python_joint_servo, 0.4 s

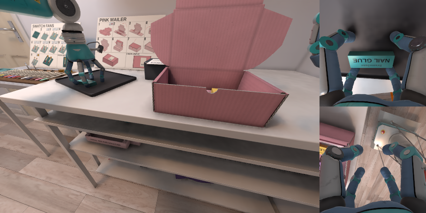R joints 88 58 -59 133 -76 95 125, 315 -165 939, 0 0 -100, -87 50 0, 46, tips 0 -30 123, 30 0 123, 0 29 123, -30 0 123. L joints 67 68 -64 89 -92 86 -24, 511 376 816, -1 1 -100, 52 -86 -1, 76, tips 0 44 123, 44 0 123, 0 -45 123, -45 0 123. Torso joints 345. Base. Head 12 32. Camera 165 18 956, 83 17 -54, 21 -98 0
right.servo_j([1.530, 1.016, -1.037, 2.328, -1.326, 1.658, 2.179])
right.gripper.move(0.046)
right.move_thumb(0.000, -0.030, 0.123)
right.move_index(0.030, 0.000, 0.123)
right.move_middle(0.000, 0.029, 0.123)
right.move_ring(-0.030, 0.000, 0.123)
left.servo_j([1.177, 1.183, -1.109, 1.547, -1.614, 1.495, -0.424])
left.gripper.move(0.076)
left.move_thumb(0.000, 0.044, 0.123)
left.move_index(0.044, 0.000, 0.123)
left.move_middle(0.000, -0.045, 0.123)
left.move_ring(-0.045, 0.000, 0.123)
torso.move(0.345)
base.move(0.000, 0.000, 0.000)
head.move(0.208, 0.566)

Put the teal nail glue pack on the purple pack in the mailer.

right.servo_j([1.531, 1.014, -1.037, 2.325, -1.325, 1.659, 2.179])
right.move_middle(0.000, 0.030, 0.123)
left.servo_j([1.170, 1.179, -1.112, 1.542, -1.614, 1.491, -0.428])
left.gripper.move(0.046)
left.move_thumb(0.000, 0.027, 0.124)
left.move_index(0.030, 0.000, 0.123)
left.move_middle(0.000, -0.029, 0.123)
left.move_ring(-0.030, 0.000, 0.123)
